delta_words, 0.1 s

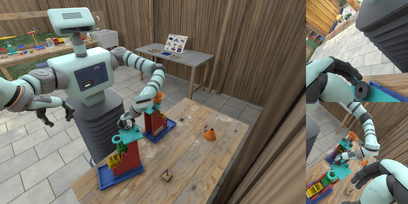R -304 306 332, -8 100 4, 75 3 66, 34, tips 13 16 104, 20 63 105, 6 62 105. L -152 558 543, -1 100 -2, 100 1 -1, 40, tips 13 -13 104, 20 -66 105, 5 -66 105. Base. Camera 867, -2 59 81, 100 3 0

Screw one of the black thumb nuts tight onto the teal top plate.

R right 0 open 1t500500500i500500500m500500500 L right 0 ccw 6 open 1t500500500i500500500m500500500 B500500500
